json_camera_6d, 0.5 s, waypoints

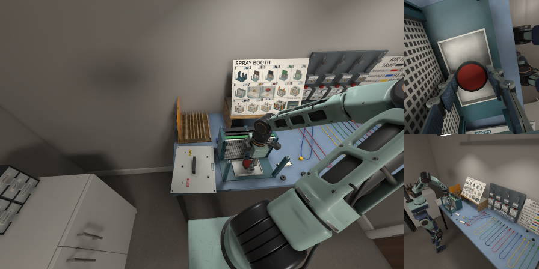R 239 147 757, 0 66 75, 7 75 -66, 56. Base. Head -5 49. Camera 728, 0 -66 -75
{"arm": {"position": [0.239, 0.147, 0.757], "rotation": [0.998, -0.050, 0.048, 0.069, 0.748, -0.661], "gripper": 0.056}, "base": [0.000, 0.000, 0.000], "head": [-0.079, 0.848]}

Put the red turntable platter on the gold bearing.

{"arm": {"position": [0.239, 0.152, 0.762], "rotation": [0.998, -0.050, 0.047, 0.069, 0.747, -0.661], "gripper": 0.047}, "base": [0.000, 0.000, 0.000], "head": [-0.076, 0.846]}
